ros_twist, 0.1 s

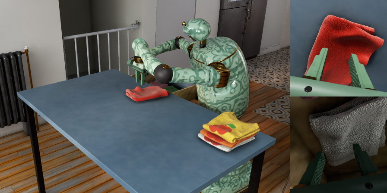R 517 -401 722, 27 19 -94, -57 82 0, 52. L 542 51 903, 1 -1 -100, 50 -87 1, 40. Base. Camera 672 1763 1553, -8 -91 -40, -100 9 0

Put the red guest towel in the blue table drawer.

right_twist: {linear: {x: -0.032, y: 0.015, z: 0.189}, angular: {x: -0.03, y: 0.14, z: 0.00}}
right_gripper: {position: 0.052}
left_twist: {linear: {x: 0.000, y: 0.000, z: 0.000}, angular: {x: 0.00, y: 0.00, z: 0.00}}
left_gripper: {position: 0.040}
cmd_vel: {linear: {x: 0.000, y: 0.000}, angular: {z: 0.00}}
